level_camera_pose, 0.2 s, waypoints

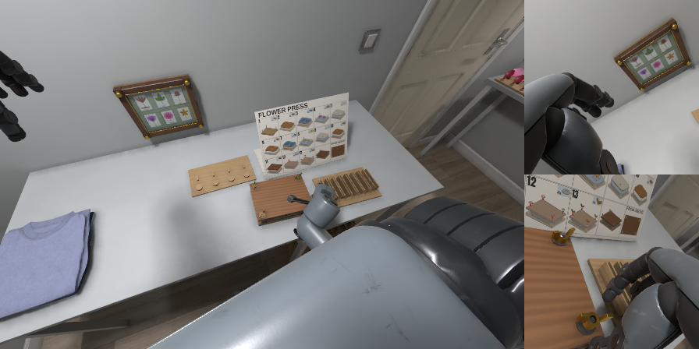R 198 670 343, 0 100 10, 51 -8 86, 24, tips 17 18 123, 26 74 125, 6 43 74, -13 41 66. L -353 179 246, 0 100 0, 47 0 -88, 96, tips 17 13 122, 29 -106 123, 6 -107 125, -18 -107 121. Base. Head -28 55. Camera 757, 0 82 57, 100 0 0
R550668336500600510551492586024t500500500i500500500m500500500r500500500 L412545312500600500547500412096t500500500i500500500m500500500r500500500 B500500500 E500500

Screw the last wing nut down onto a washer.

R550668336500600509551492586025t500499500 E499500
